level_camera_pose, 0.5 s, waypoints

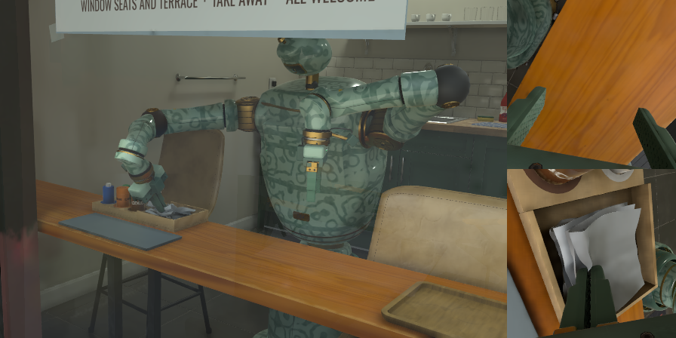R -257 419 1545, 31 83 46, 45 -56 69, 2. L 158 299 1287, 0 100 0, -23 0 -97, 90. Base. Camera 474, 1 19 98, 100 -4 0
R436605636531583546545444569002 L539575572500600500477500403090 B500500500

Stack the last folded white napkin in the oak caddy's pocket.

R436606636531583546545444569000
